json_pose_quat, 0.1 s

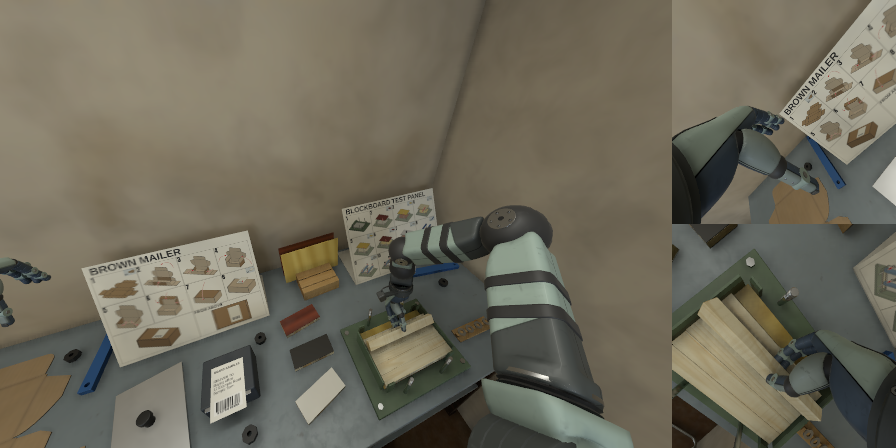R 380 -338 80, -74 -1 -68, 68 0 -74, 13, tips 12 26 104, 20 52 105, 6 52 105, -8 36 47. L 582 405 358, 0 0 -100, -100 0 0, 81, tips 13 10 103, 18 -89 104, 3 -89 105, -11 -90 102. Base. Head -22 37. Camera 136 -32 717, 74 -30 -60, -38 -93 0
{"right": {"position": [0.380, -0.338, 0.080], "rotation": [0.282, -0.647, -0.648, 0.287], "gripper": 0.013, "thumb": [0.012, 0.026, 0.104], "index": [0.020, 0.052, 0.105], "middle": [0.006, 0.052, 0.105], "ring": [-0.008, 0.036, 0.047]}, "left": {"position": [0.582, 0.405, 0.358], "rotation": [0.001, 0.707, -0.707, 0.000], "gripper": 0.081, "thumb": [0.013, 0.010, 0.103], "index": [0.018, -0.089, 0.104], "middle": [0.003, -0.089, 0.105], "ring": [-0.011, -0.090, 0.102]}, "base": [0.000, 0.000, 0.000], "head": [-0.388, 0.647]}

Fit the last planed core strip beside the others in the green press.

{"right": {"position": [0.383, -0.338, 0.078], "rotation": [0.308, -0.638, -0.634, 0.310], "gripper": 0.000, "thumb": [0.013, 0.032, 0.102], "index": [0.020, 0.049, 0.104], "middle": [0.006, 0.049, 0.104]}, "left": {"rotation": [0.000, 0.707, -0.707, -0.001]}}
